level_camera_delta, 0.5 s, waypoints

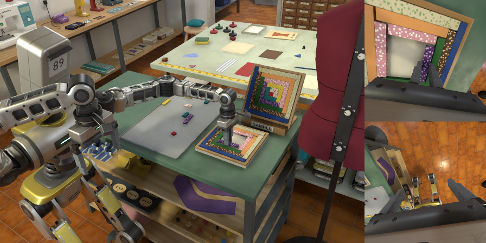R -267 558 678, 0 100 0, -57 0 -82, 110. L 131 888 1132, -1 99 -15, -57 -13 -82, 18. Base. Camera 927, -4 56 83, 100 8 0

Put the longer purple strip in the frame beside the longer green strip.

R500500500 L501502499505501507482
